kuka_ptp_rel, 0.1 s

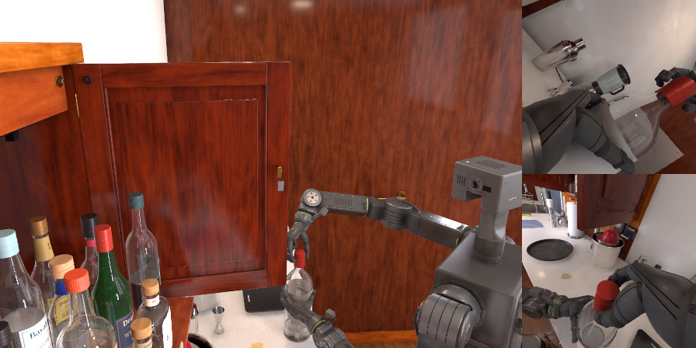R joints 96 7 -86 47 129 -74 -23, 570 71 1219, -42 16 -90, 36 93 0, 42, tips 11 14 104, 20 68 106, 5 68 105, -9 36 48, -18 35 44. L joints 0 0 -12 101 7 3 93, 568 80 1095, 61 -73 31, -76 -65 -1, 81, tips 13 15 102, 18 -87 105, 4 -87 106, -10 -86 103, -23 -89 85. Torso joints 846. Camera -124 1041 1888, 63 -71 -31, -75 -67 0

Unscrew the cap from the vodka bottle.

R: PTP_REL {A1 2.42, A2 3.18, A3 -3.69, A4 7.56, A5 -3.85, A6 7.48, A7 11.79}
R: GRIP(49.3)
R: SET_middle({middle_x 0.0, middle_y -2.6, middle_z 0.0})
R: SET_ring({ring_x 0.0, ring_y -1.3, ring_z 3.7})
R: SET_little({little_x 0.0, little_y -1.3, little_z 2.5})
L: PTP_REL {A1 -0.01, A2 0.05, A3 0.02, A4 0.07, A5 0.03, A6 -0.04, A7 0.03}
L: GRIP(73.9)
